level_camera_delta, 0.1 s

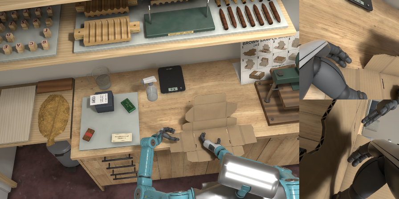R 240 1662 752, 24 54 80, -94 -7 33, 75, tips 12 2 124, 20 92 125, 4 92 125. L 22 1636 767, 89 45 3, 26 -46 -85, 71, tips 15 -4 124, 21 -89 125, 4 -90 125. Base. Camera 1676, -7 84 53, 100 8 0

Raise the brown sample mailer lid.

R501503500500500500499t503501501i501500500m500499500 L496491499507513505499t500500500i500500500m499501500 B500500500
